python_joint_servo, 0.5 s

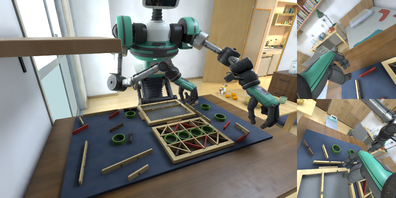R joints 26 13 -40 115 35 -79 -14, 403 65 74, 3 7 -100, 43 90 8, 14, tips 15 32 124, 24 61 125, 6 61 125, -10 40 66, -22 39 59. L joints 63 38 -60 83 27 -70 60, 658 223 83, 8 2 -100, -95 -30 -8, 19, tips 15 -30 124, 23 -63 125, 6 -64 125, -10 -40 66, -21 -39 59. Torso joints 234. Base. Camera 1014 -281 384, -89 21 -40, 23 97 -1
right.servo_j([0.456, 0.226, -0.698, 2.012, 0.610, -1.380, -0.238])
right.gripper.move(0.014)
right.move_thumb(0.015, 0.032, 0.124)
right.move_index(0.024, 0.061, 0.125)
right.move_middle(0.006, 0.061, 0.125)
right.move_ring(-0.010, 0.040, 0.066)
right.move_little(-0.022, 0.039, 0.059)
left.servo_j([1.105, 0.660, -1.045, 1.447, 0.479, -1.214, 1.048])
left.gripper.move(0.019)
left.move_thumb(0.015, -0.030, 0.124)
left.move_index(0.023, -0.063, 0.125)
left.move_middle(0.006, -0.064, 0.125)
left.move_ring(-0.010, -0.040, 0.066)
left.move_little(-0.021, -0.039, 0.059)
torso.move(0.234)
base.move(0.000, 0.000, 0.000)

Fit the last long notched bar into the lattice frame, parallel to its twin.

right.servo_j([0.724, 0.215, -0.821, 1.723, 1.000, -1.334, -0.570])
right.move_index(0.024, 0.060, 0.125)
right.move_little(-0.021, 0.039, 0.059)
left.servo_j([1.104, 0.661, -1.044, 1.448, 0.480, -1.214, 1.048])
left.move_index(0.024, -0.064, 0.125)
left.move_ring(-0.010, -0.041, 0.066)
